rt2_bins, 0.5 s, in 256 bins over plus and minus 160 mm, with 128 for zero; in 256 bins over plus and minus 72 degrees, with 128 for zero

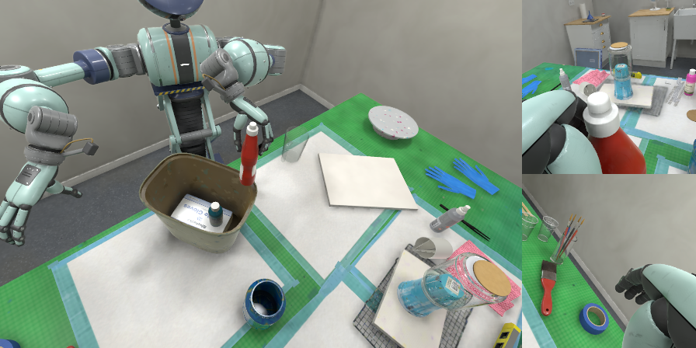R 665 -454 1120, 11 -12 -99, 70 -69 16, 96, tips 15 -25 115, 21 119 116, 4 120 117, -12 120 114. L 692 36 1206, 39 -20 -90, -53 -85 -5, 41, tips 15 -17 124, 21 -73 125, 3 -73 125, -13 -69 122. Camera 1086 -181 1661, -52 35 -78, 43 89 11

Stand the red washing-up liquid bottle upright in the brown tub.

0 128 128 128 128 128 128 1 128 128 128 128 128 128 128 128 128 128 128 128 93 42 113 128 128 110 185 128 128 128 128 128 128 128 128 128 128 128 128
